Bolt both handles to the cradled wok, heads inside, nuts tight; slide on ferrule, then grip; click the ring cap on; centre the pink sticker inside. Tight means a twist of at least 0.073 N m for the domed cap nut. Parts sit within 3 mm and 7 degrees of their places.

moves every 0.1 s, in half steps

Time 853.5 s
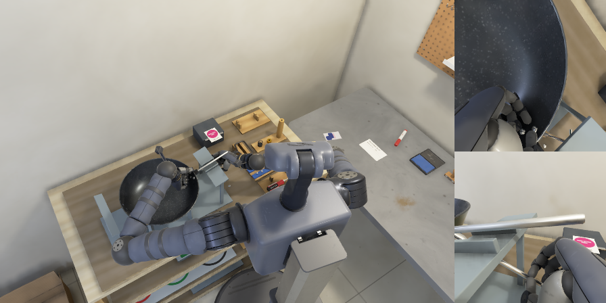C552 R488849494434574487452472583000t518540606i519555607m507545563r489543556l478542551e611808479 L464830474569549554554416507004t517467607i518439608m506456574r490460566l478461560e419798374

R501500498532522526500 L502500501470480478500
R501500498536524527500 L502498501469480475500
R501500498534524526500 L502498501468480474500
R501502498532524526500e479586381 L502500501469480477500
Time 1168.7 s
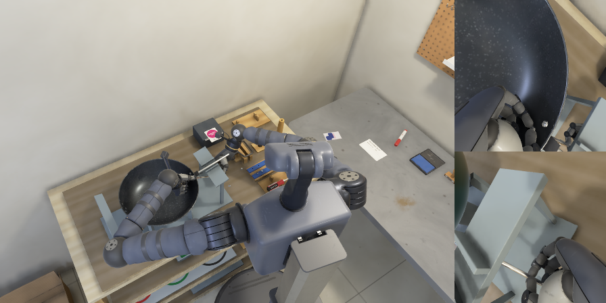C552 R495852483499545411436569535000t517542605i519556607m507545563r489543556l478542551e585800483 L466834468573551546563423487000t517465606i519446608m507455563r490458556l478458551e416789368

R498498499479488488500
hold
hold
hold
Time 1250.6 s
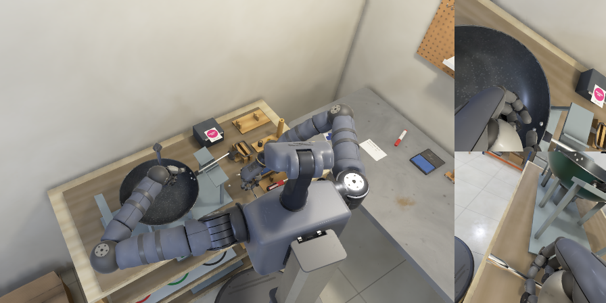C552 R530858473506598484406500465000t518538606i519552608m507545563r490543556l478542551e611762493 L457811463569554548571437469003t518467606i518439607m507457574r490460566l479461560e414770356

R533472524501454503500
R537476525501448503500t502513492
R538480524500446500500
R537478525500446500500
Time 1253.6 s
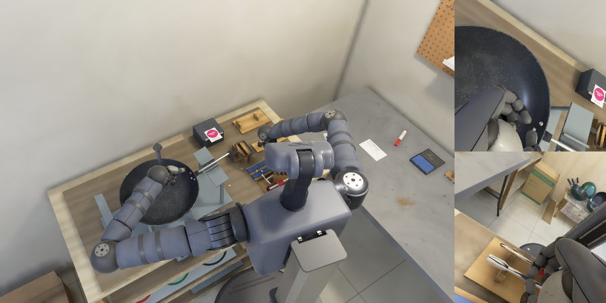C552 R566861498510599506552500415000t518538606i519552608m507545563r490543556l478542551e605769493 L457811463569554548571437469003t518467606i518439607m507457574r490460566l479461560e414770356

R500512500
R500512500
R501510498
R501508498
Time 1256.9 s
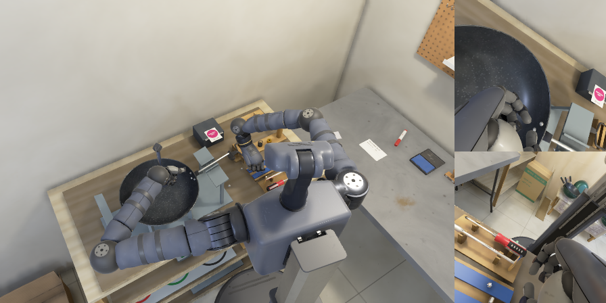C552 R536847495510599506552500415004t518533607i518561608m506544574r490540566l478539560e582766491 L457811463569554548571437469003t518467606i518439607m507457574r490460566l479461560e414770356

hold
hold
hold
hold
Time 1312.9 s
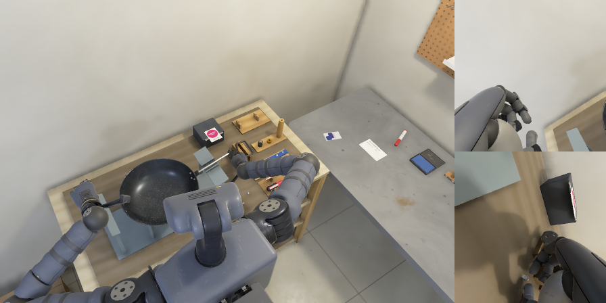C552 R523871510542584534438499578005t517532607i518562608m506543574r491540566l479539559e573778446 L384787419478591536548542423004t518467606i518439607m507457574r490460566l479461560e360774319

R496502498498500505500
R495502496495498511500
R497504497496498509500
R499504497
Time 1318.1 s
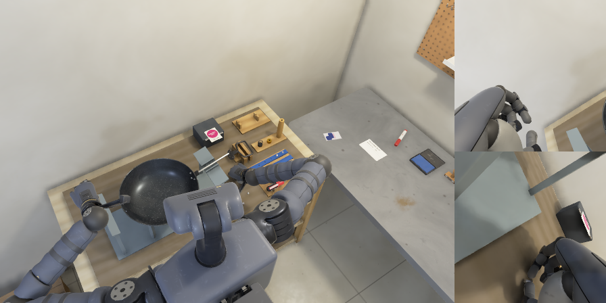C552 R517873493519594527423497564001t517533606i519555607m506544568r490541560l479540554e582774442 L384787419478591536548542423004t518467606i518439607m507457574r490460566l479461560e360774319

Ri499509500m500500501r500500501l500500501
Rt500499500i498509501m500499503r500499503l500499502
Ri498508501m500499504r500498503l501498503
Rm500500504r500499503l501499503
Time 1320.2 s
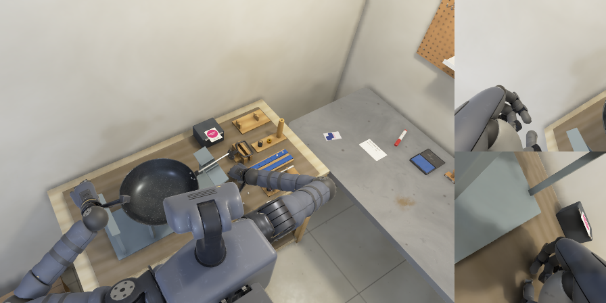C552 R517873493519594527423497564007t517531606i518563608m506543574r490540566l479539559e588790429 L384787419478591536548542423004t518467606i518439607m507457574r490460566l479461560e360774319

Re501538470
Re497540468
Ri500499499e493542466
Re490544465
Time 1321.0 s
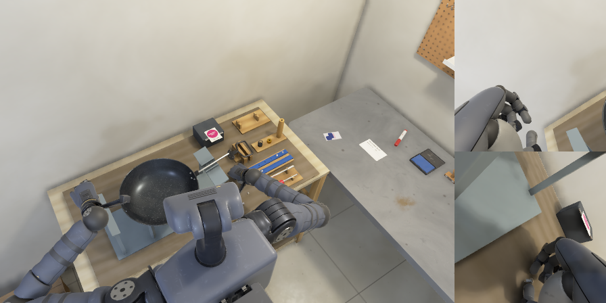C552 R517873493519595527423497564006t517531606i518562607m506543574r490540566l479539559e584808413 L384787419478591536548542423004t518467606i518439607m507457574r490460566l479461560e360774319

R500498500i500501501e480532471
R500494500e493510490
R500490500496498500500e505492509
R499486502489494504500e512480521
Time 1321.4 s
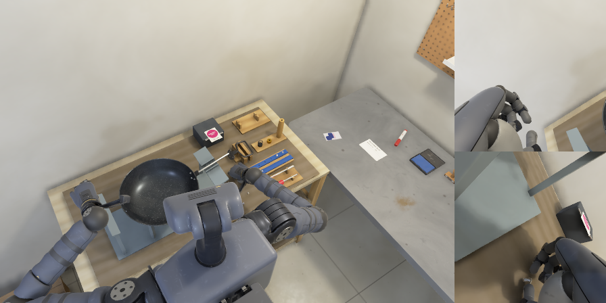C552 R517871493518595525423498563007t517531606i518563608m506543574r490540566l479539559e582812410 L384787419478591536548542423004t518467606i518439607m507457574r490460566l479461560e360774319

R500488504478486510500e517460540
R503494503465478515500e515450555
R504492506458476520500e497466551
R503492508454474523500e473488545
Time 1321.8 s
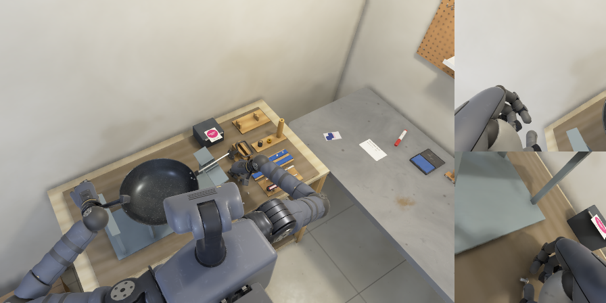C552 R517870493505600501413504550007t517531606i518563608m506543574r490540566l479539559e584804420 L384787419478591536548542423004t518467606i518439607m507457574r490460566l479461560e360774319

R500492509454472523500
R499494506454472523500
R498496505457474522500
R498500504462476520500
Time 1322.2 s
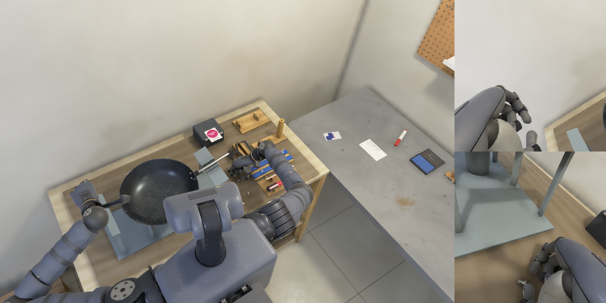C552 R517869493491594468405501530007t517531606i518563608m506543574r490540566l479539559e571804431 L384787419478591536548542423004t518467606i518439607m507457574r490460566l479461560e360774319

R497506501475484513500
R498510499487492505500
R501512498
R503510499
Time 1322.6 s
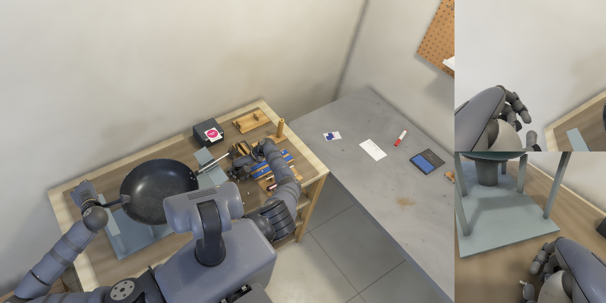C552 R516871493489591459403500525007t517531606i518563608m506543574r490540566l479539559e560803437 L384787419478591536548542423004t518467606i518439607m507457574r490460566l479461560e360774319

R503508499
R502504501
hold
hold
R501502498
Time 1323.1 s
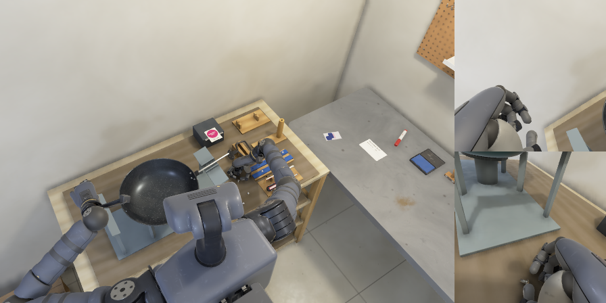C552 R517871493490591459403500525007t517531606i518563608m506543574r490540566l479539559e560803438 L384787419478591536548542423004t518467606i518439607m507457574r490460566l479461560e360774319

R499504497
R500504496
R500504496
R501504498500502500500
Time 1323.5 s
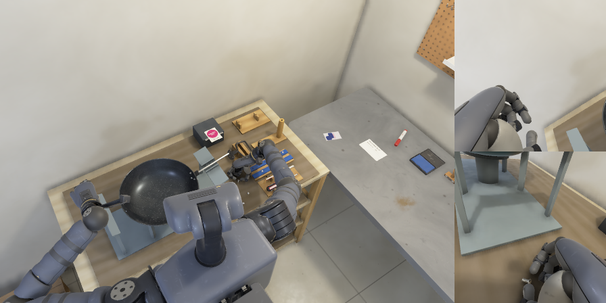C552 R517872492490591459403500525007t517531606i518563608m506543574r490540566l479539559e560804437 L384787419478591536548542423004t518467606i518439607m507457574r490460566l479461560e360774319

R500506500
hold
R500502500
hold
hold
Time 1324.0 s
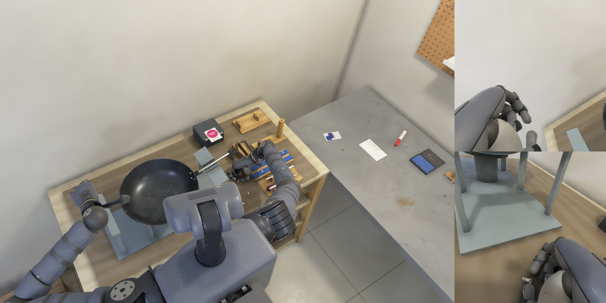C552 R517873492489591459403500526007t517531606i518563608m506543574r490540566l479539559e560804437 L384787419478591536548542423004t518467606i518439607m507457574r490460566l479461560e360774319

R501500503501500503500
R500500504503500508500
Rt500500501
R502502501
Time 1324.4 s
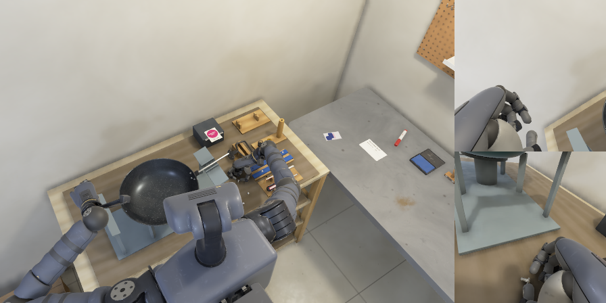C552 R516873493486591460403496526007t518531606i518563608m506543574r490540566l479539559e559804437 L384787419478591536548542423004t518467606i518439607m507457574r490460566l479461560e360774319

hold
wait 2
Rt499504501i500495500
Rt499504500
Ri501495500
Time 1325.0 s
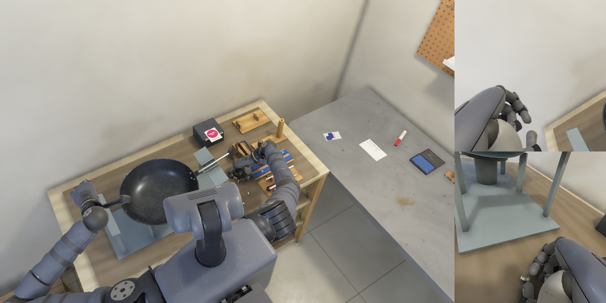C552 R517873493486591460403496526003t518533607i518560608m506543574r490540566l479539559e559804437 L384787418478591536548542423004t518467606i518439607m507457574r490460566l479461560e360774319

Ri501494500
Rt500502500
Rt500499500i501495499
Rt500500499i500498499
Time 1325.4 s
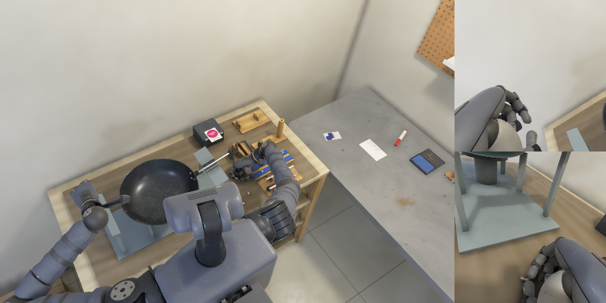C552 R517873493486591460403496526000t518535606i519554608m506543574r490540566l479539559e559804437 L384787418478591536548542423004t518467606i518439607m507457574r490460566l479461560e360774319

R498502499t500502499i500497498m500500497r500500497l500501498
Rt500503499l501500497
Rt500504499m500500497r500500497l501500497
Rm500500497r500500497l501500498
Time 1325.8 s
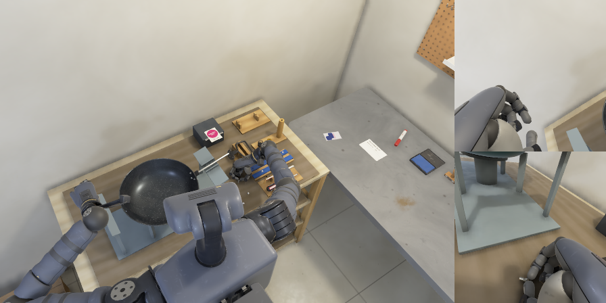C552 R517873493486591460403496526000t518535606i519553608m507543571r490540563l479539557e559804437 L384787419478591536548542423004t518467606i518439607m507457574r490460566l479461560e360774319

Rm500500497r500500497l500501498
Rm500500497
Ri501497499m500500497r500501498l500501498
hold
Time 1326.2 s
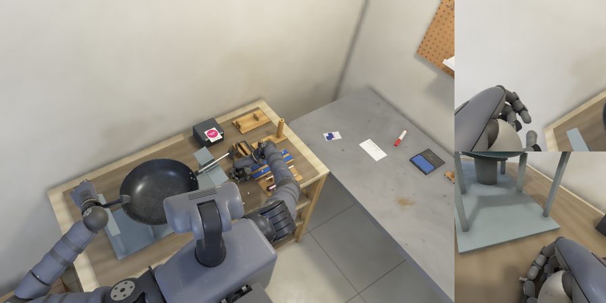C552 R517873493486591460403496526000t518535606i519553608m507544568r490540560l479540554e559804437 L384787419478591536548542423004t518467606i518439607m507457574r490460566l479461560e360774319

hold
R498498499m500501499r500501499
R498494499
R500492500
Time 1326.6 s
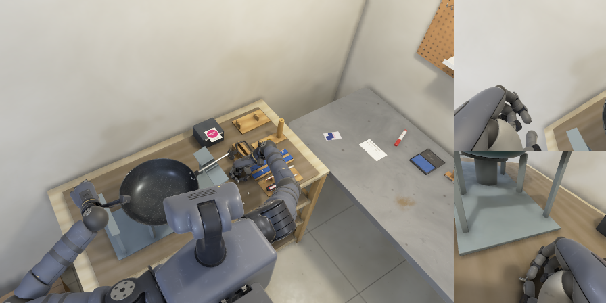C552 R516873493486591460403496526000t518535606i520553608m507544566r490541559l479540553e560804437 L384787419478591536548542423004t518467606i518439607m507457574r490460566l479461560e360774319

R502492501m500500501
R500492500i500498499r500500501l500500501
R500494500
Rm500500501
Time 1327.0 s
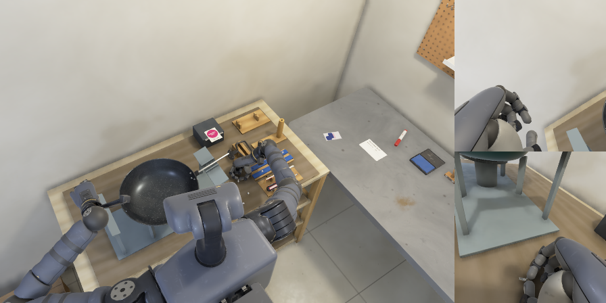C552 R517871493486591460403496526000t518535606i519553608m507544567r490541560l479540554e561804437 L384787419478591536548542423004t518467606i518439607m507457574r490460566l479461560e360774319

hold
hold
R500492500
R500484500
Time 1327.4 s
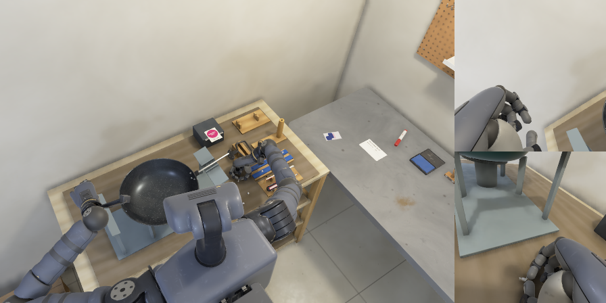C552 R517870493486591460403496526000t518535606i519553608m507544567r490541560l478540554e561804436 L384787419478591536548542423004t518467606i518439607m507457574r490460566l479461560e360774319

R501470498
R503456499
R506436501
R512422499
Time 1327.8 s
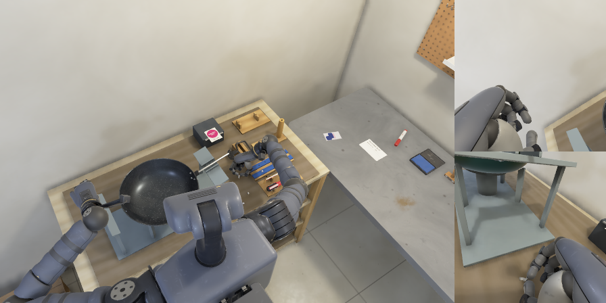C552 R517861493486591461403496526000t518535606i519553608m507544567r490541560l478540554e567802435 L384787419478591536548542423004t518467606i518439607m507457574r490460566l479461560e360774319

R512412499
R510406498
R506400496
R503394497e532460506
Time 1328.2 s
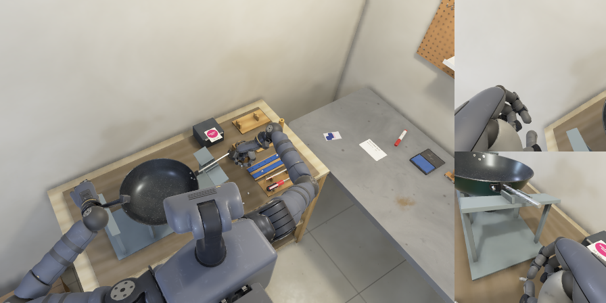C552 R519841493486591461403496526000t518535606i519553608m507544567r490541560l478540554e576796434 L384787419478591536548542423004t518467606i518439607m507457574r490460566l479461560e360774319

R502392496 L500506500502500501500
R498392495 L501512498504500502500
R486402487500504500500 L501518498505500502500
R468412479500508500500 L501522498505500504500
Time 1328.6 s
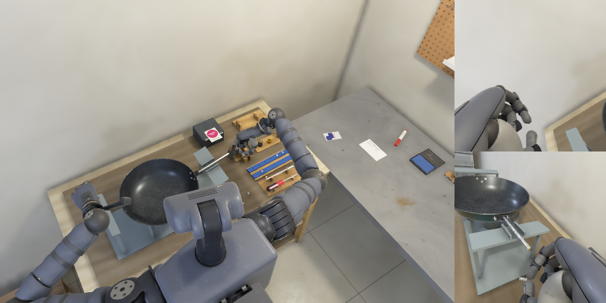C552 R518818491486591461404497527000t518535606i519553608m507544567r490541560l478540554e581788436 L384789419477589538548545424004t518467606i518439607m507457574r490460566l479461560e360775317

R446426469500514500500 L502526496505500504500
R428438461501520498500 L501526498507500503500
R419452457503522499500 L501526498507502503500
R412462456503522499500 L499524497506502505500
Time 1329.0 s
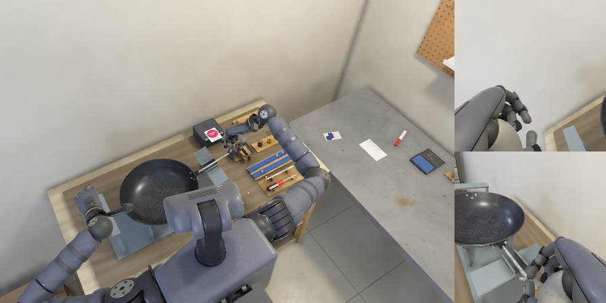C552 R504804484482592465408497539000t518535606i519553608m507544567r490541560l478540554e583786435 L385795418474587542546549426004t518467606i518439607m507457574r490460566l479461560e361778314

R407482458503524499500 L499524497506500505500
R403498458503526499500 L501526498507500503500
R401506457503526499500 L501528498507500503500
R401508457503524499500 L501526498506500505500
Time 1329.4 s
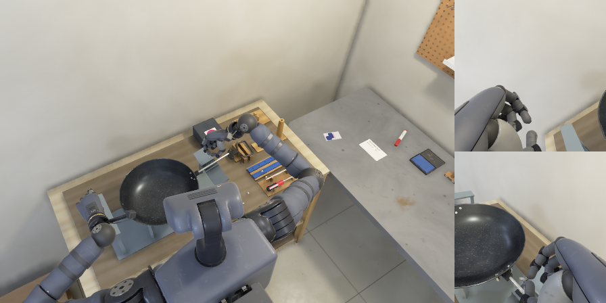C552 R483802474478593470417498555000t518535606i519553608m507544567r490541560l478540554e577790438 L385800418471584547544555429004t518467606i518439607m507457574r490460566l479461560e363781311

R400508459503524499500 L501526498506500505500
R400506459503526499500 L501526498507500503500
R401506457504526500500 L501526498505500502500
R401508457504524500500 L501524498505502502500
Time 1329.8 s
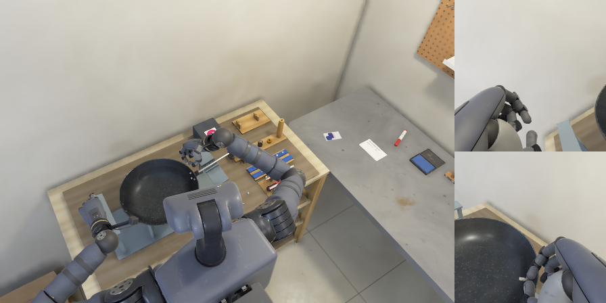C552 R461804465474594477428497569000t518535606i519553608m507544567r490541560l478540554e561796442 L385806418469581550542559432004t518467606i518439607m507457574r490460566l479461560e364785309

R407516458503522499500 L501524498506502505500
R415524460503522497500 L502526496506500505500
R422534463503520497500 L501520498505500502500e503506497
R427538463503518499500 L503514499504500502500
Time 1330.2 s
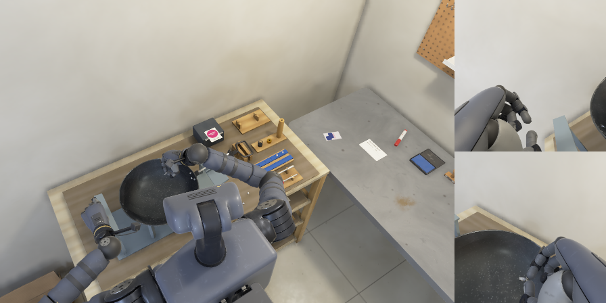C552 R442809457472595484440496580000t518535606i519553608m507544567r490541560l478540554e542803442 L385811417467577554540563434004t518467606i518439607m507457574r490460566l479461560e365787307

R429540463503516499500
R429540463503516499500 L500502500
R429540463503518499500
R431540462503516499500
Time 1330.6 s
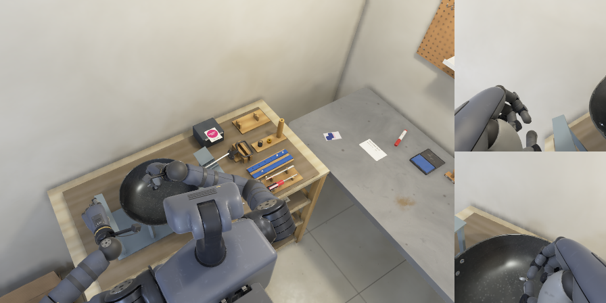C552 R426818449471595489451496587000t518535606i519553608m507544567r490541560l478540554e525809437 L385811418467577555540564434004t518467606i518439607m507457574r490460566l479461560e366787307

R443532470503512499500
R462522478503510499500
R481510489
hold
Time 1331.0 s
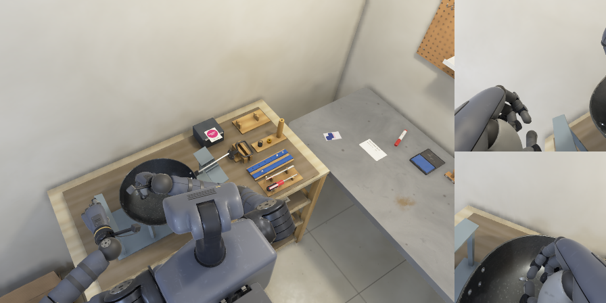C552 R417823444471595492457495590000t518535606i519553608m507544567r490541560l478540554e516811432 L385812417467577555540564434004t518467606i518439607m507457574r490460566l479461560e366787307

hold
R502500501
hold
R496502498
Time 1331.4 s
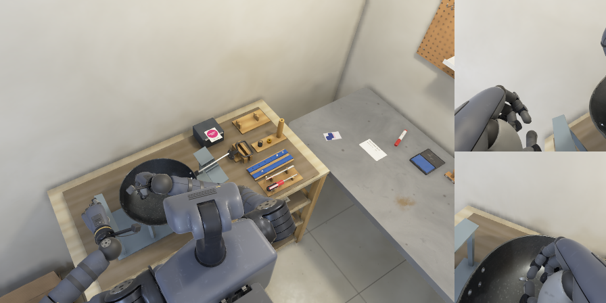C552 R417823444471595492457494590000t518535606i519553608m507544567r490541560l478540554e516811432 L385811418467577555540564434004t518467606i518439607m507457574r490460566l479461560e366787307

R491504496
R484508493e489498500
R476514489e483498494
R471516487499502502500e478500490
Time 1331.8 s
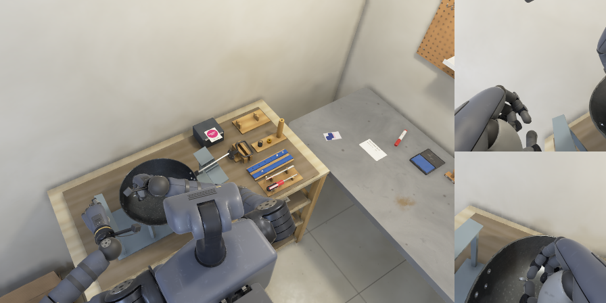C552 R413825443471595492457494590000t518535606i519553608m507544567r490541560l478540554e513811432 L385811418467577555540564434004t518467606i518439607m507457574r490460566l479461560e366787307

R469516486
R474512488
R480510491
R487506494
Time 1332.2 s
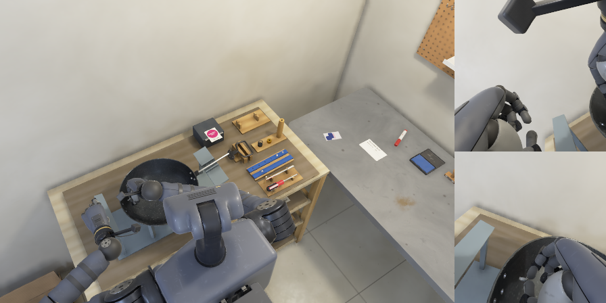C552 R408828440471595492458494591000t518535606i519553608m507544567r490541560l478540554e509811429 L385811417467577555540564434004t518467606i518439607m507457574r490460566l479461560e366787307

hold
hold
hold
hold
R497502497504502502500
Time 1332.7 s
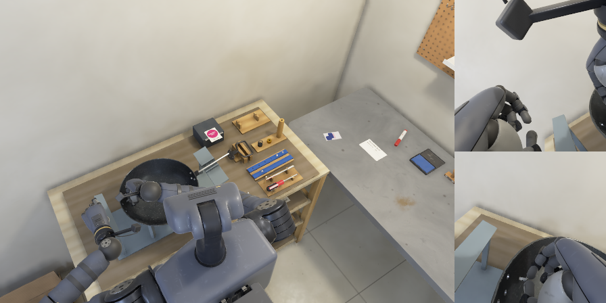C552 R407828440470595493458494591000t518535606i519553608m507544567r490541560l478540554e508811429 L385811417467577555540564434004t518467606i518439607m507457574r490460566l479461560e366787307

R492506494507506503500
R491506491507508503500
R491506491507506503500
R492506494505504502500
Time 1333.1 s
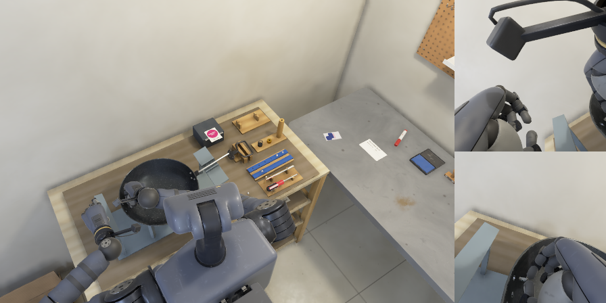C552 R405829439468595499463488592000t518535606i519553608m507544567r490541560l478540554e507812427 L385811417467577555540564434004t518467606i518439607m507457574r490460566l479461560e366787307

R493506497504504502500
R495504498
R497502497
R497500497
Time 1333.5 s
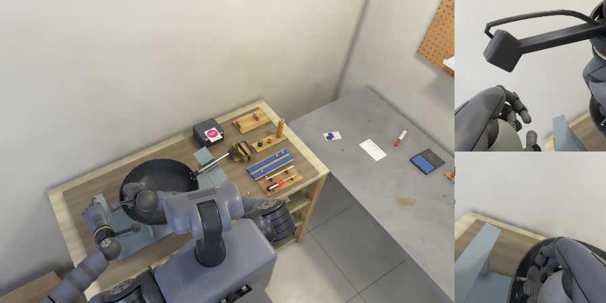C552 R404830438467594501464487592000t518535606i519553608m507544567r490541560l478540554e506813426 L385811417467577555540564434004t518467606i518439607m507457574r490460566l479461560e366787307

hold
hold
R500502500
hold
R500502500
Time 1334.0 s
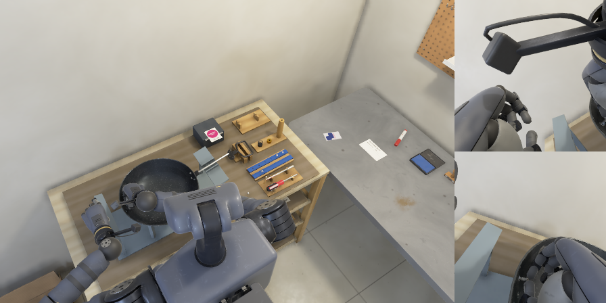C552 R403830438467594501464487592000t518535606i519553608m507544567r490541560l478540554e505813425 L385811417467577555540564434004t518467606i518439607m507457574r490460566l479461560e366787307

hold
hold
R497500501
hold
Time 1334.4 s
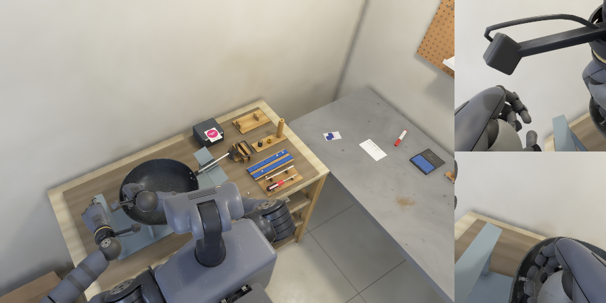C552 R403831438467594501464487592000t518536606i519553608m507544567r490541560l478540554e505813425 L385811417467577555540564434004t518467606i518439607m507457574r490460566l479461560e366787307

hold
R501500498
hold
hold
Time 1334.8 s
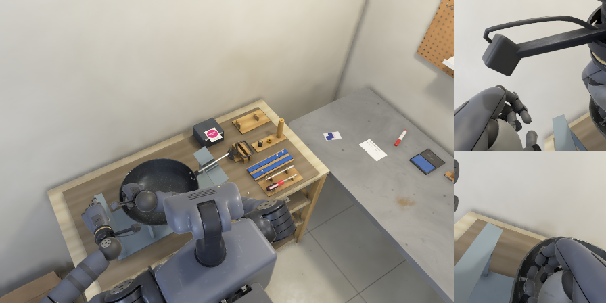C552 R403831438467594501464487592000t518536606i519553608m507544567r490541560l478540554e505813425 L385811417467577555540564434004t518467606i518439607m507457574r490460566l479461560e366787307

R498500499
hold
hold
hold
R500500500
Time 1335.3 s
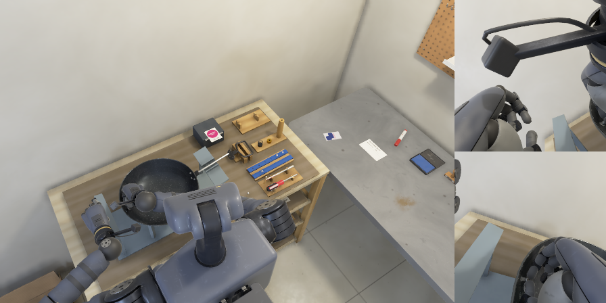C552 R403831438467594501464487592000t518536606i519553608m507544567r490541560l478540554e505813425 L385811417467577555540564434004t518467606i518439607m507457574r490460566l479461560e366787307

R498502499
R496502498
R496502498
R496502498
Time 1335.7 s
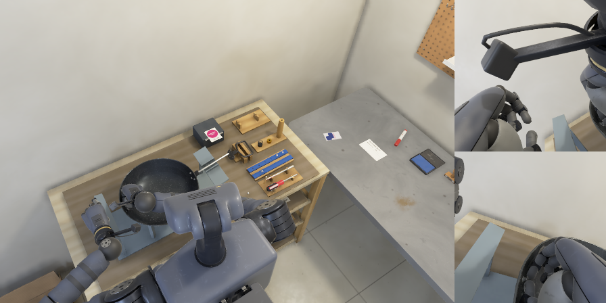C552 R402831437467594501464487592000t518536606i519553608m507544567r490541560l478540554e504813425 L385811417467577555540564434004t518467606i518439607m507457574r490460566l479461560e366787307

hold
hold
hold
Rt500501500
Rt500499500i500499500
